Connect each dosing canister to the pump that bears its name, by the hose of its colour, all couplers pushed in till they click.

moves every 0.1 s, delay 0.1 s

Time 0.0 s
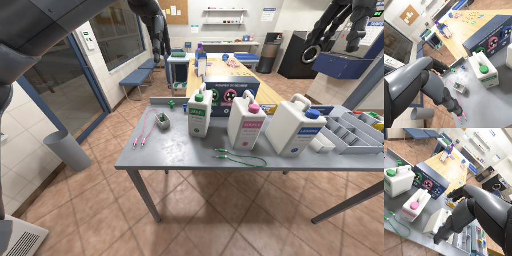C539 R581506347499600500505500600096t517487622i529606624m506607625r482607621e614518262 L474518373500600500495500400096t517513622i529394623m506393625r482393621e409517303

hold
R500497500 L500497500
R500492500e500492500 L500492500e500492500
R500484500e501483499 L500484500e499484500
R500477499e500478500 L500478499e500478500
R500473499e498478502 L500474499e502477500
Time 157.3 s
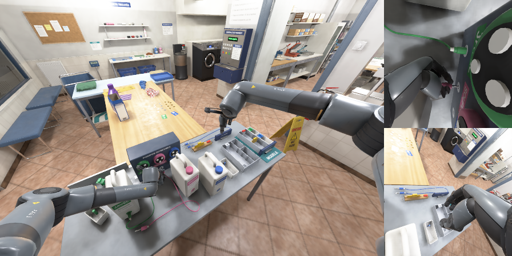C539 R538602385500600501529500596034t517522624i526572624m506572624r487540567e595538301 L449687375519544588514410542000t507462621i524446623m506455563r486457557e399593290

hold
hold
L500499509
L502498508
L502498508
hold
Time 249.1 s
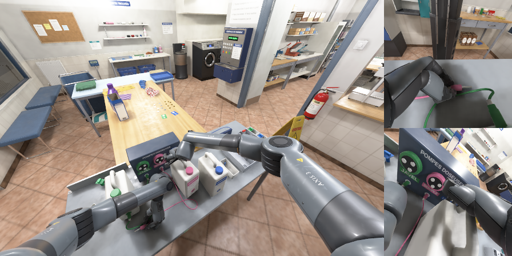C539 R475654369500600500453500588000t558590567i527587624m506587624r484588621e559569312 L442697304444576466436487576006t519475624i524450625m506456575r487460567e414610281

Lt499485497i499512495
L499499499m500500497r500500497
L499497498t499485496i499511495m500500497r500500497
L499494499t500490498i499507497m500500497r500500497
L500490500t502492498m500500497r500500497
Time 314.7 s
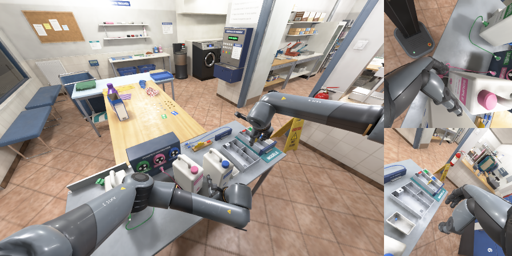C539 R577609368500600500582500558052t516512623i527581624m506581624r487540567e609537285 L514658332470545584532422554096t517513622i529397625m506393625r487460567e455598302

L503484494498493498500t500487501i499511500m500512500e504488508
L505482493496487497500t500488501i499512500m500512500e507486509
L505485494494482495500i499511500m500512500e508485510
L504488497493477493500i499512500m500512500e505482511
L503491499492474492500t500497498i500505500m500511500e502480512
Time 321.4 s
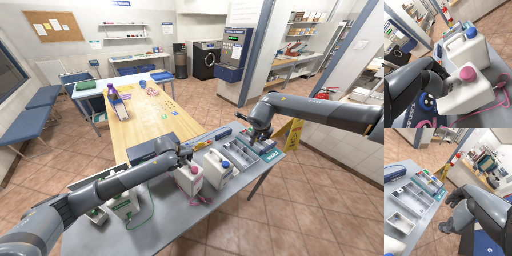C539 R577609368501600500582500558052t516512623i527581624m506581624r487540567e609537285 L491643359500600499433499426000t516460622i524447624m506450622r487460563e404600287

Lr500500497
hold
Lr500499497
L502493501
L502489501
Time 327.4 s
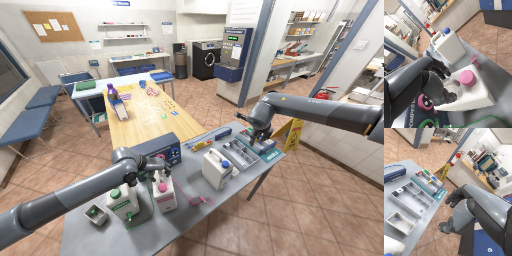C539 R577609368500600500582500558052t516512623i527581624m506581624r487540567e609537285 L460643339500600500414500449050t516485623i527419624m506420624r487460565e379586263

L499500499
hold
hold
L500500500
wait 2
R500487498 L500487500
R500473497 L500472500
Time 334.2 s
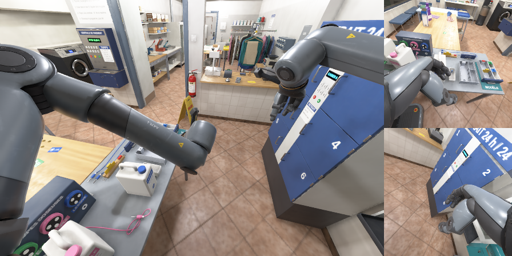C539 R580565359500600500581500559052t516512623i527581624m506581624r487540567e611524275 L484598351512577563597478508052t516487623i527419624m506419625r487460566e423518310

L499500500 B500500442
R498499500 B500500450
B500500458
L498500500 B500500466
R497500500 B500500474
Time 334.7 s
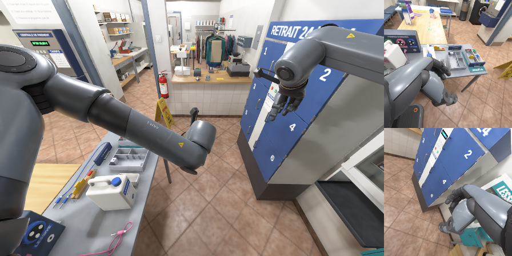C539 R580565359500600500581500559052t516512623i527581624m506581624r487540567e612524274 L484598351512577563597478508052t516487623i527419624m506419625r487460566e424518311

L498500500 B500500483
R498500501 L498500499500499500500
B502500499
R498500500500500500500 B507500501
R499500501 B514500501
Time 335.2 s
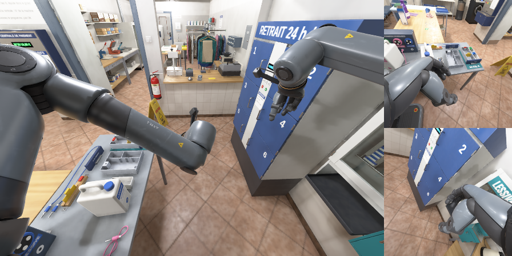C539 R579565359500600500581500559052t516512623i527581624m506581624r487540567e613524273 L483598351511576563597478509052t516487623i527419624m506419625r487460566e426518312

L500501503 B520500501
B526500501
B531500501
B537500501
B542500500
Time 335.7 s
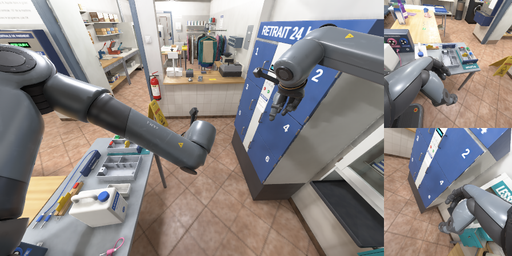C539 R580565359500600500581500559052t516512623i527581624m506581624r487540567e613524273 L483598351511577563597478509052t516487623i527419624m506419625r487460566e426518312

B546500500
B550500501
B554500501
B557500501
L500501502 B560500501
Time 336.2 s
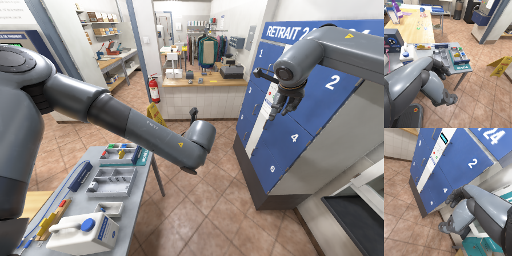C539 R580565359500600500581500559052t516512623i527581624m506581624r487540567e613524270 L483598351511577563597478509052t516487623i527419624m506419625r487460566e426518309

B563500501
B564500501
B565500501
B565500501
B565500501
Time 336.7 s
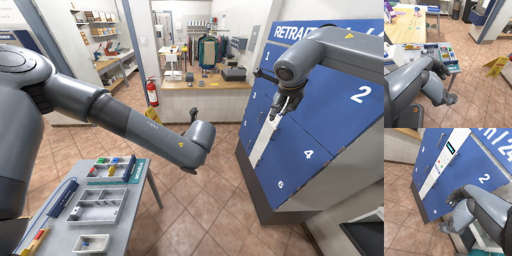C539 R580565359500600500581500559052t516512623i527581624m506581624r487540567e613524269 L483598351511577563597478509052t516487623i527419624m506419625r487460566e426518308

B564500501
B562500501
B560500501
B558500501
B555500501
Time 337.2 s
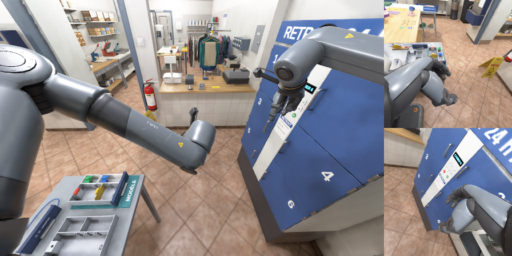C539 R580565359500600500581500559052t516512623i527581624m506581624r487540567e613524272 L483598351511577563597478509052t516487623i527419624m506419625r487460566e426518311

B551500501
B547500500
B543500500
B538500500
B533500501
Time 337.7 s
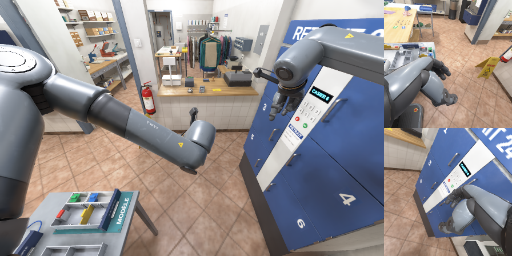C539 R580565359500600500581500559052t516512623i527581624m506581624r487540567e613524270 L483598351511577563597478509052t516487623i527419624m506419625r487460566e426518309

B527500501
B521500500
B515500500
B509500500
hold
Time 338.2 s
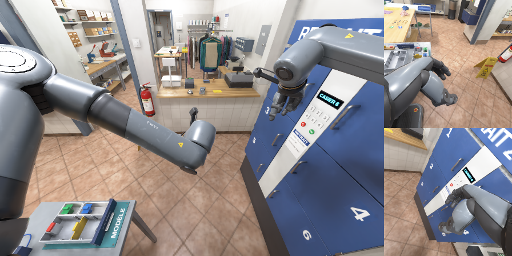C539 R580565359500600500581500559052t516512623i527581624m506581624r487540567e613524271 L483598351511577563597478509052t516487623i527419624m506419625r487460566e426518310

B500500502
B500500507
B500500513
B500500518
B500500523
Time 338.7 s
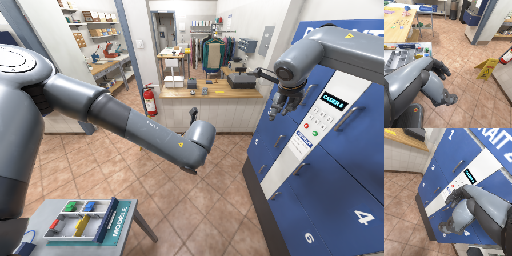C539 R580565359500600500581500559052t516512623i527581624m506581624r487540567e613524272 L483598351511577563597478509052t516487623i527419624m506419625r487460566e426518313

R498500501 B500500527
R498500500 B500500532
B500500536
R499499499 L499499499 B500500540
B500500544
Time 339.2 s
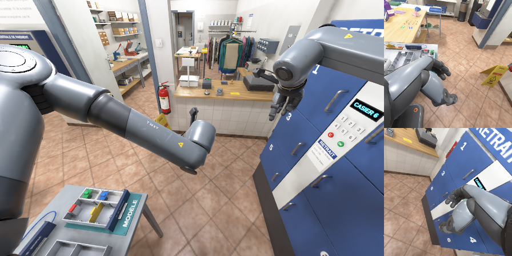C539 R579565359500600500581500559052t516512623i527581624m506581624r487540567e612524273 L483598351511577563597478509052t516487623i527419624m506419625r487460566e426518312

L499500500 B500500548
B500500553
B500500556
L498500499 B500500560
B500500563
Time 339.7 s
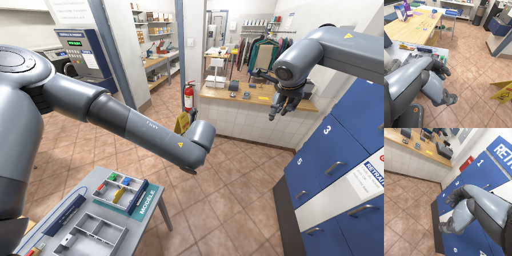C539 R579565359500600500581500559052t516512623i527581624m506581624r487540567e614524270 L483598351511577563597478509052t516487623i527419624m506419625r487460566e427518313

B500500567
R499500500 B500500570
B500500572
R499500500 B500500575
B500500578
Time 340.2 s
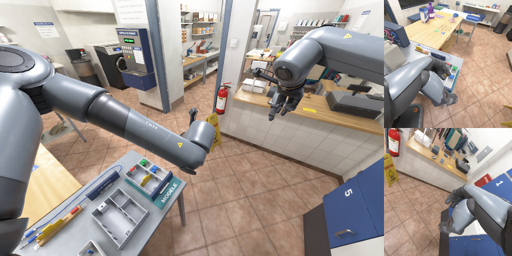C539 R579565359500600500581500559052t516512623i527581624m506581624r487540567e612524273 L483598351511577563597478509052t516487623i527419624m506419625r487460566e425518311

R499499499 B500500580
B500500582
B500500583
B500500585
B500500585
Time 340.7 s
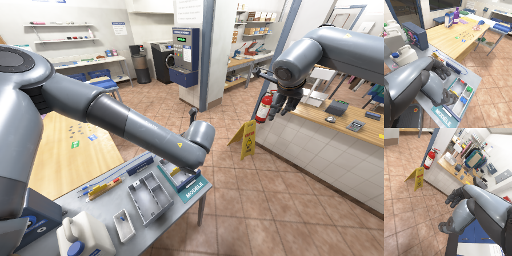C539 R579565359500600500581500559052t516512623i527581624m506581624r487540567e614524269 L483598351511577563597478509052t516487623i527419624m506419625r487460566e428518314

B500500586
B500500587
B500500588
B500500587
B500500586
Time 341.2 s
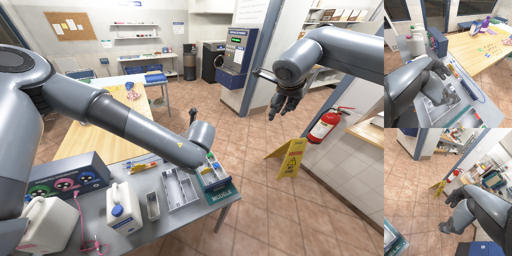C539 R579565359500600500581500559052t516512623i527581624m506581624r487540567e614524269 L483598351511577563597478509052t516487623i527419624m506419625r487460566e428518313

B500500585
B500500585
B500500584
B500500582
B500500580
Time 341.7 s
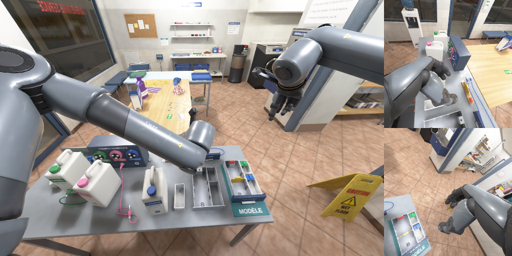C539 R579565359500600500581500559052t516512623i527581624m506581624r487540567e612524273 L483598351511577563597478509052t516487623i527419624m506419625r487460566e425518311

B500500579
B500500577
B500500573
B500500570
B500500567
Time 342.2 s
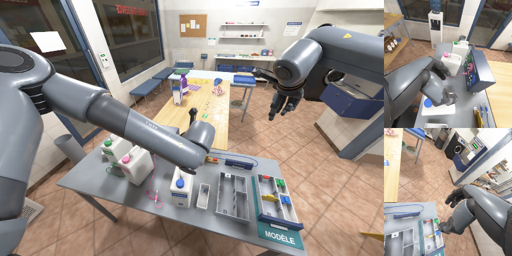C539 R579565359500600500581500559052t516512623i527581624m506581624r487540567e614524270 L483598351511577563597478509052t516487623i527419624m506419625r487460566e428518313

B500500564
B500500561
B500500557
B500500553
R501500499 B500500549
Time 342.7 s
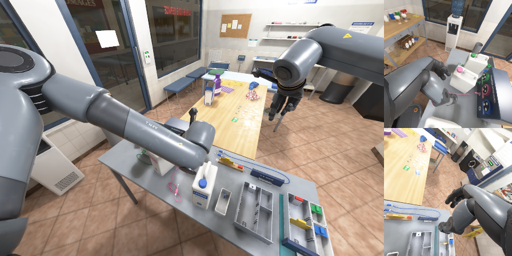C539 R579565359500600500581500559052t516512623i527581624m506581624r487540567e614524270 L483598351511577563597478509052t516487623i527419624m506419625r487460566e427518313

B500500545
L501500500 B500500541
B500500537
B500500532
B500500527
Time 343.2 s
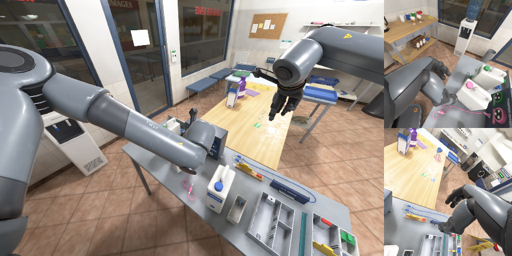C539 R579565359500600500581500559052t516512623i527581624m506581624r487540567e613524273 L483598351511577563597478509052t516487623i527419624m506419625r487460566e426518311

R501500499 L501499499 B500500523
B500500518
R502499499 B500500513
L501500500 B500500508
B500500504
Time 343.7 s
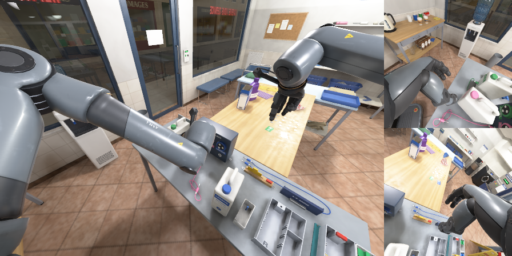C539 R580565359500600500581500559052t516512623i527581624m506581624r487540567e613524272 L483598351511577563597478509052t516487623i527419624m506419625r487460566e426518312

hold
hold
hold
R500502500 L500502500
R500506500e500506500 L500506500e500506500
R500512500e500513500 L500512500e499512499
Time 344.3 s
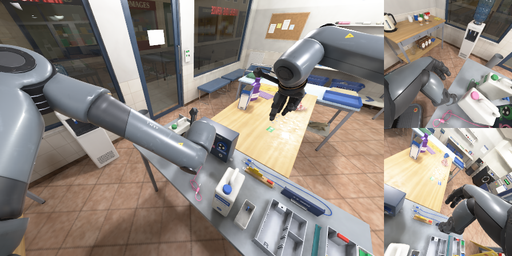C539 R580565359500600500581500559052t516512623i527581624m506581624r487540567e613524272 L483598351511577563597478509052t516487623i527419624m506419625r487460566e426518312

R500516500e500518500 L500516500e499517499
R500520500e500520500 L500520500e500520500
R500525500e500522500 L500525500e500523501
R500528500e501523500 L500527500e501525502
R500522500e500521500 L499522500e500522501
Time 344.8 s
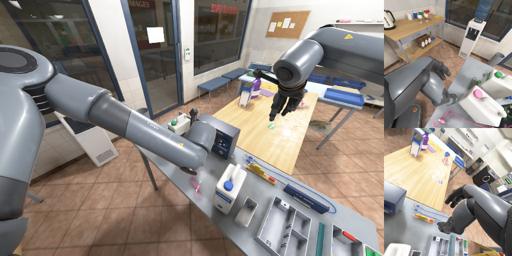C539 R580566359500600500581500559052t516512623i527581624m506581624r487540567e613524272 L483599351511577563597478509052t516487623i527419624m506419625r487460566e426519312

R500518500e500520500 L499519500e500519500
R499519499e500520500 L500519499e500519500
R499519499e500519500 L500519499e500519500
R500518500e500519500 L500518500e500519500
R500519500e500519500 L500519500e500519500
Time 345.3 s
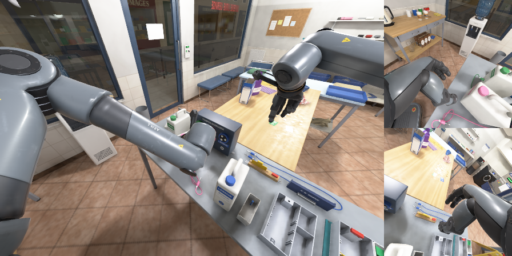C539 R580566359500600500581500559052t516512623i527581624m506581624r487540567e613526272 L483600351511577563597478509052t516487623i527419624m506419625r487460566e426520312

R500519500e500519500 L500519500e500519500
R500518500e500519500 L500519500e500519500
R500518500e500519500 L500518500e499519499
R500520500e500520500 L499520500e500520500
R500519500e500519500 L499519500e500519500
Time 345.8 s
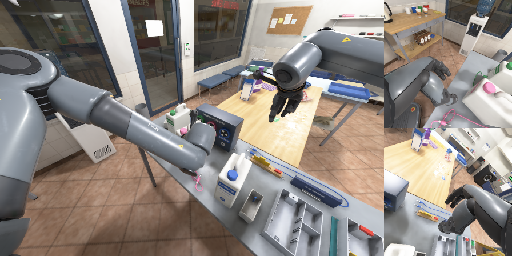C539 R580566359500600500581500559052t516512623i527581624m506581624r487540567e613524272 L483600351511577563597478509052t516487623i527419624m506419625r487460566e426519312

R500519500e500519500 L500519500e500519500
R500519500e500519500 L500519500e500520500
R500519499e500519500 L500519499e500519500
R500518499e500518500 L500517499e500518499
R500518500e500519500 L500518500e500519499
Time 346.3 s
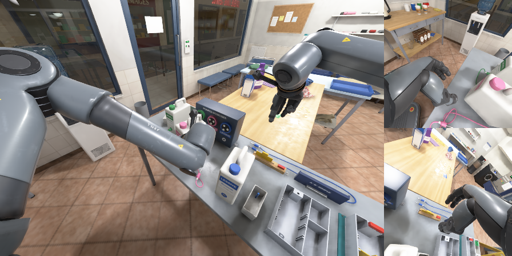C539 R580566359500600500581500559052t516512623i527581624m506581624r487540567e613525272 L483600351511577563597478509052t516487623i527419624m506419625r487460566e426520312

R500518500e500520500 L500519500e500520499
R499516500e500520500 L500516500e499519499
R500511500e500515500 L500511500e499514498
R500506500e500508500 L500505500
hold
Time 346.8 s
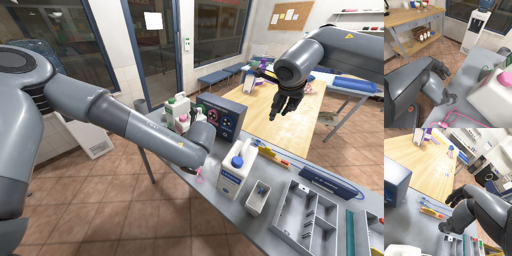C539 R580565359500600500581500559052t516512623i527581624m506581624r487540567e613524272 L483598351511577563597478509052t516487623i527419624m506419625r487460566e426518311

L500500499
hold
hold
R500500500t502501500i500502500m500502500r500498501
Rt518515500i501506500m500506500r500499507
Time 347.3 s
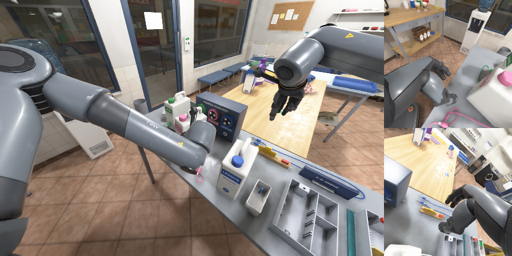C539 R580565359500600500581500559052t517513623i527582624m506582624r487540567e613524272 L483598351511577563597478509052t516487623i527419624m506419625r487460566e426518311

Rt522527498m500506500r500503511
Rt520538489r500504511
Rt512544475r500505512
Rt505540470r500506511
Rt501531472r500508511
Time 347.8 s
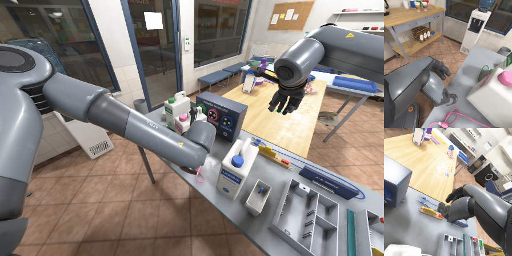C539 R580564359500600500581500559012t543559608i527587624m506587624r487543582e613524272 L483598351511577563597478509052t516487623i527419624m506419625r487460566e426518312

Rt501517482r499509511
Rt502508490r499510510
Rt504503494r499511509
Rt504502496r499513509
Rt505502496r499512507
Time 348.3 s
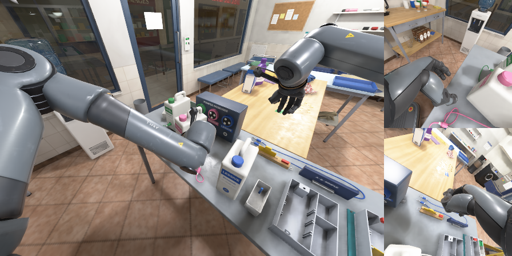C539 R580564359500600500581500559000t548582583i527587624m506587624r486560601e613524272 L483598351511577563597478509052t516487623i527419624m506419625r487460566e426518312

Rt505502496r499509506
Rt504502496r500506505
Rt504502496r500504505 Lt500503501i500497501m500505498
Rt503502495r500504505 Lt500511501i501489502m500518489
Rt503502495r500504504 Lt501519500i502481500m500531472
